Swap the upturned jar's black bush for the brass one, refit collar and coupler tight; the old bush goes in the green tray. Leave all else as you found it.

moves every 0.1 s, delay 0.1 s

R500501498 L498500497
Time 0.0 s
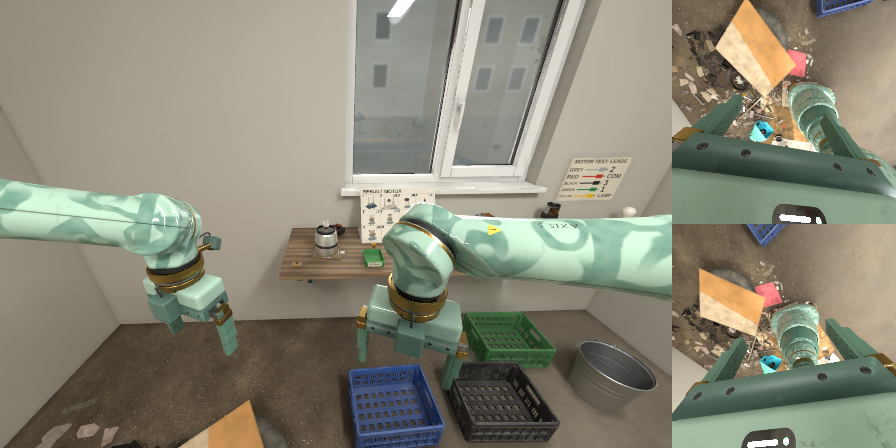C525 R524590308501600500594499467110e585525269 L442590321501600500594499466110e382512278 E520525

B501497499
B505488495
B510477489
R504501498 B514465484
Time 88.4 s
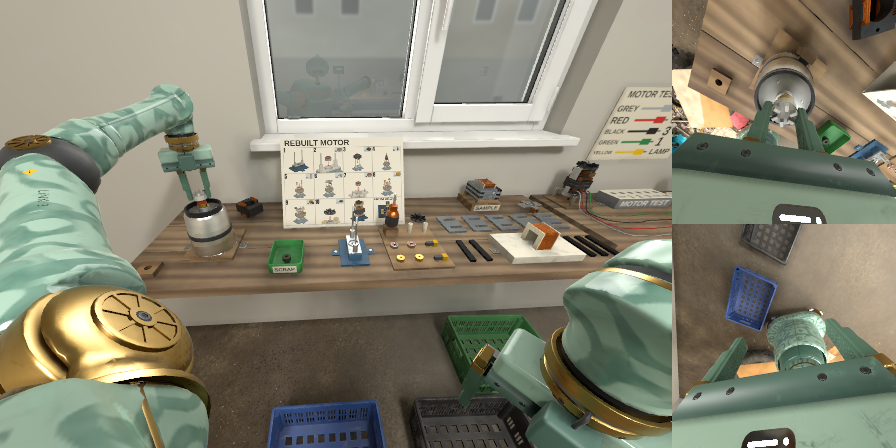C532 R549586273501600500565500424110e595517219 L408571397500600500595500533033e405529326 E550532

L501500501500555499500
L501500501500554499500
L502500501499554499500
L502500501499554498500
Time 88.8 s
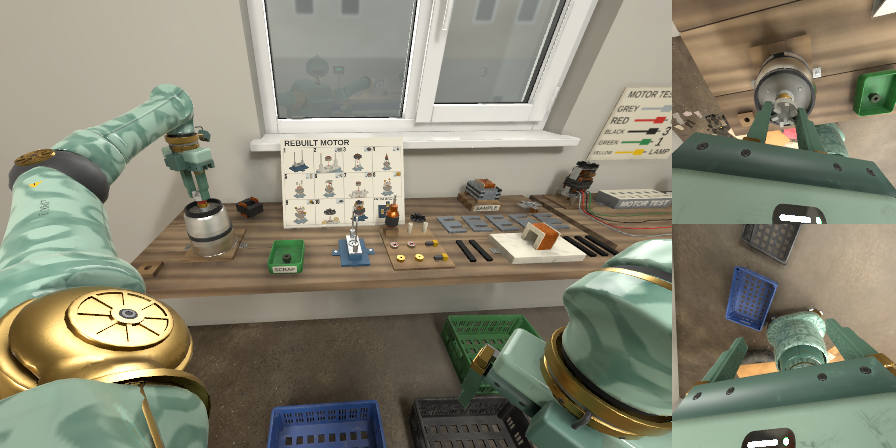C532 R549586273501600500565500424110e595517219 L407571397499600500590501457033e404533327 E550532

L502500501499554498500
L503500501499555498500
L503500501499555498500
L503500500499555498500
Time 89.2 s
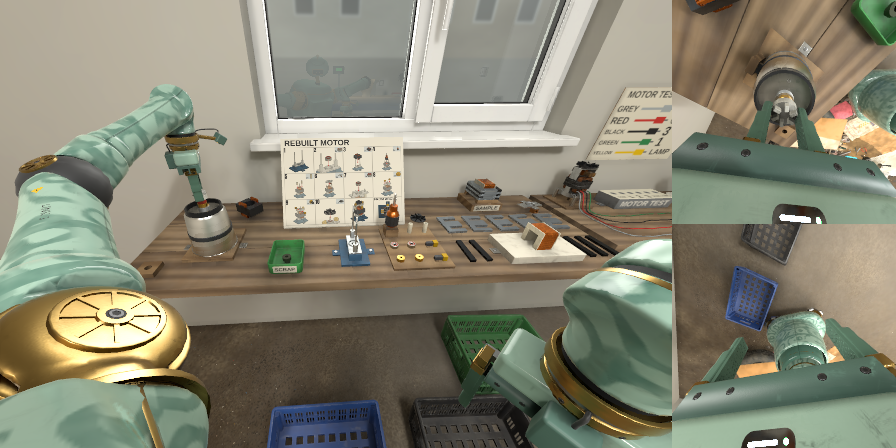C532 R549586273501600500565499424110e596517219 L407571397499600500535501406033e405535328 E550532

L503500500499554498500
L503500500498554499500
L503500500498554499500
L503500499498554499500
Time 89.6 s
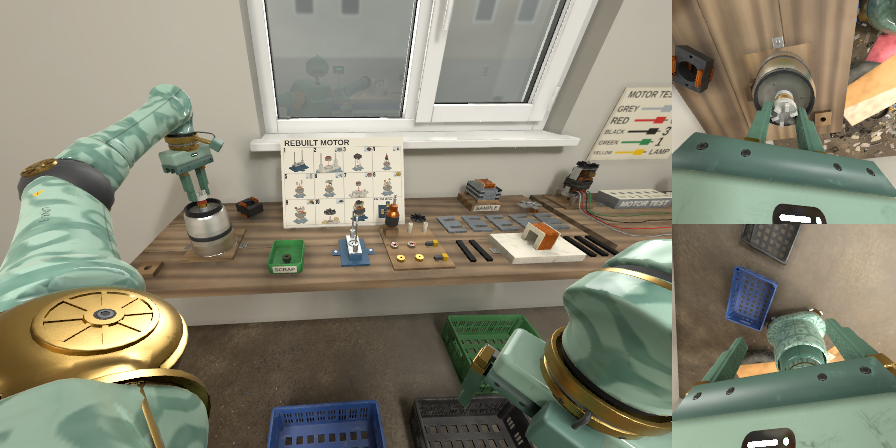C532 R550586273501600500565499424110e596517219 L407571397499600501459501409033e405536328 E550532

L503500499498555499500
L503500499499555499500
L503500499499554499500
L503500499499554499500
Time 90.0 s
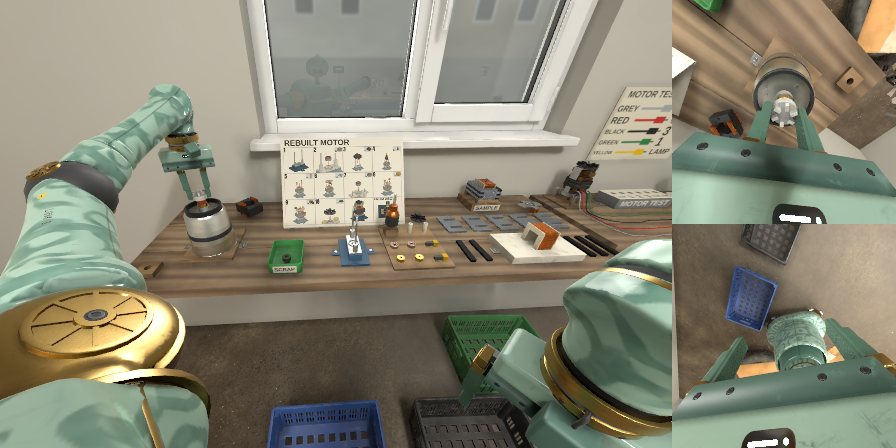C532 R549586273501600500565499424110e596517219 L407571397500600501407500463033e405537328 E550532

L503500499498555499500
L502500499499551499500
L502500499499533499500
hold
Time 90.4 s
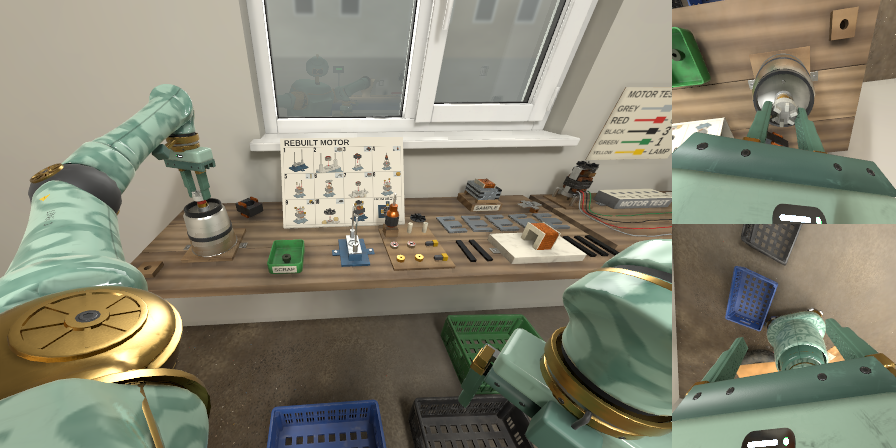C532 R549586273501600500565499424110e595517219 L407571397500600500407499536033e405538328 E550532

L502500499500503499500
hold
hold
L502500499499500499511
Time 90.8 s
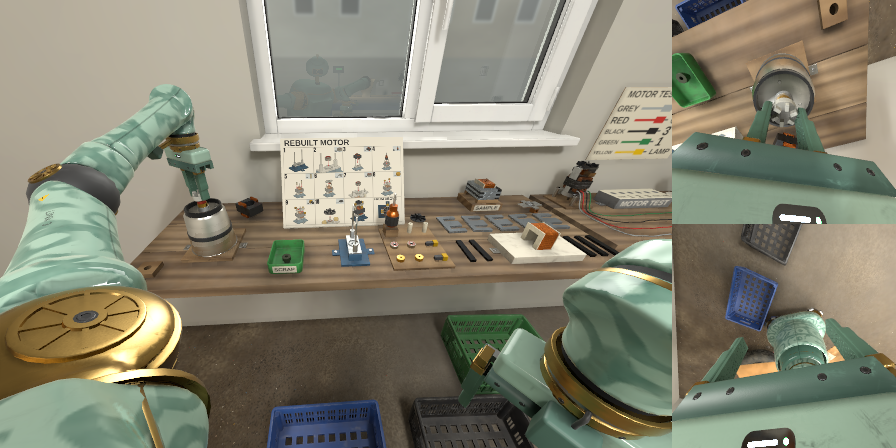C532 R549586273501600500565499424110e596517219 L407571397499600501412499547033e405538328 E550532

hold
hold
hold
L499500499500496500500
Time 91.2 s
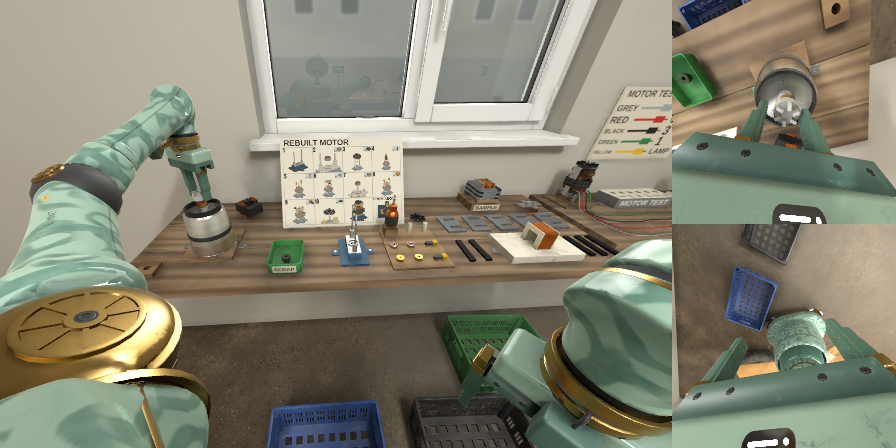C532 R549586273501600500565499424110e595517219 L408571397500600500412500547044e405538329 E550532

L499500499501477500500
L500499499501456501500
L499499499501444501500
L500499500501441500500
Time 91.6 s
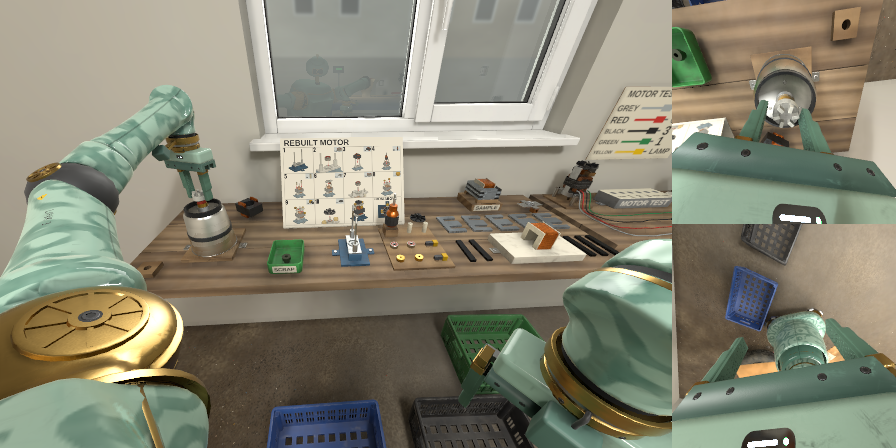C532 R549586273501600500565499424110e595517219 L408571397500600500402500518044e405538328 E550532

L500499500501442500500
L500500499501442501500
L499500499500442501500
L499499500501442500500e500498500
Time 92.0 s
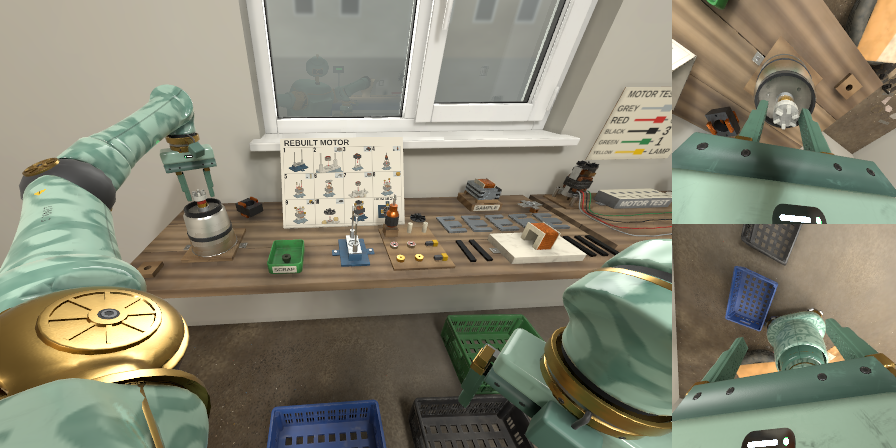C532 R549586273501600500565499424110e595517219 L408571397500600500421500439044e405536328 E550532

L500499500501442500500
L500499499501442501500
L499499499500442501500
L499500499500442500500
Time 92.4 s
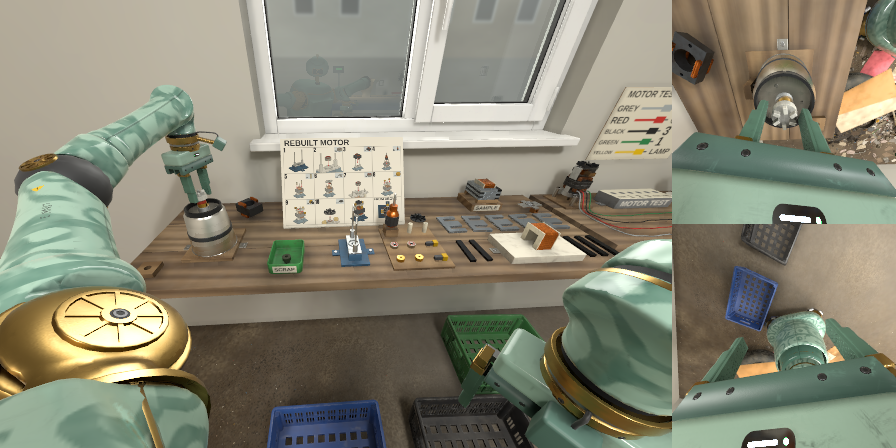C532 R549586273501600500565499424110e595517219 L408571397500600500491500400044e405534327 E550532

L500500499501441500500
L500499499501442501500
L500499499501442501500e500491497
L499499500501442500500
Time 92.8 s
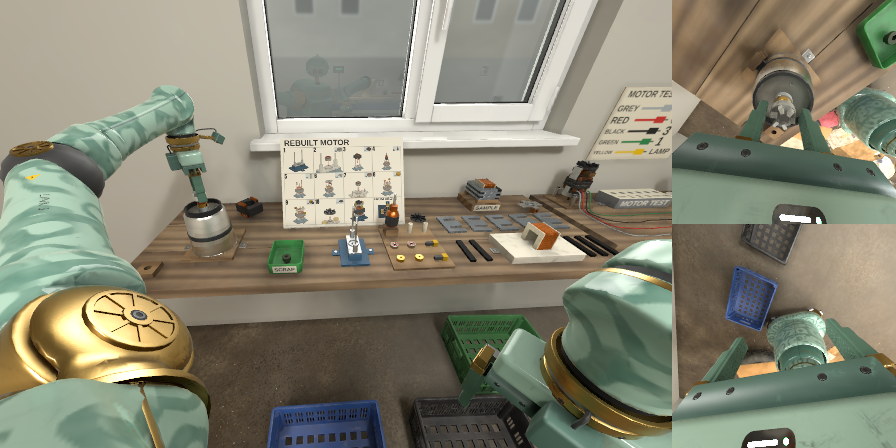C532 R549586273501600500565499424110e595517219 L408571397500600500568500427044e405530326 E550532

L499499500501443500500
L499499499501442500500
L500499499501442500500
L500499499500442500500
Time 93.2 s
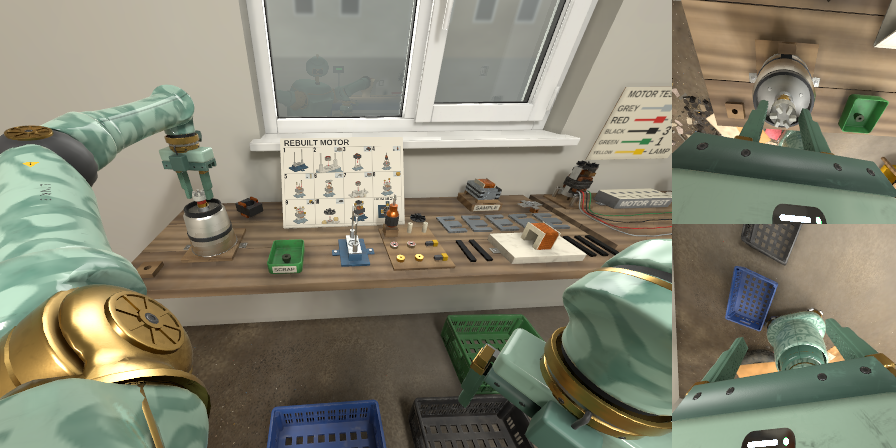C532 R549586273501600500565499424110e595517219 L408571397500600500600500501044e405525325 E550532

L500499500500442501500e505491500
L499499500501442501500e502495500
L499499500501442500500e501497499
L499499499501442500500e500498499
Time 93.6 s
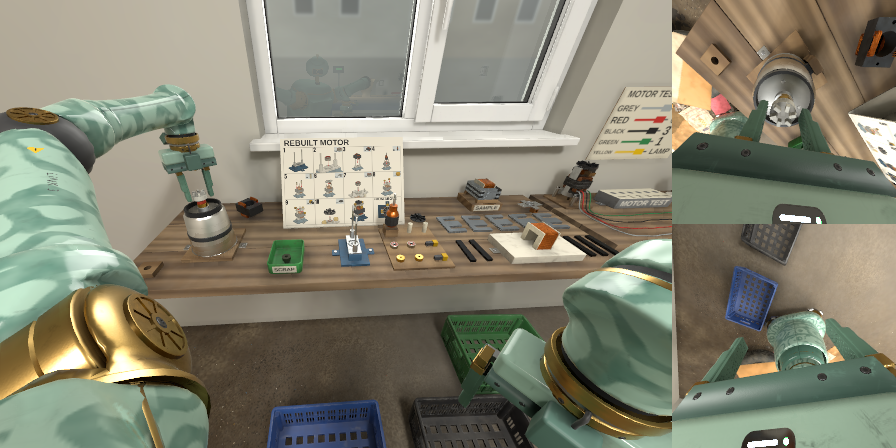C532 R549586273501600500565499424110e595517219 L408571397500600500567500575044e407520325 E550532

L500499499501442501500e499500500
L500499499501446501500
L500499499500465500500
L500499500500486500500
